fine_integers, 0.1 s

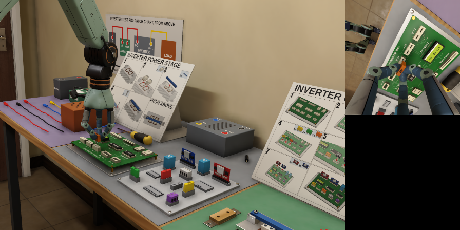R 435 180 68, -3 3 -100, 100 -1 -3, 3, tips 0 -13 146, 5 6 144, -6 6 145. Base. Camera -107 -766 451, 64 72 -28, 75 -65 5
43473,18029,6833,-21977,-21841,68,304,0,-1301,14599,461,588,14425,-566,575,14499,0,0,0

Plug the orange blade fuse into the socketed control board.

43406,17958,6535,-21819,-21691,102,2372,0,1229,12967,-2072,-1177,12084,2121,-1232,11999,18,5,-1
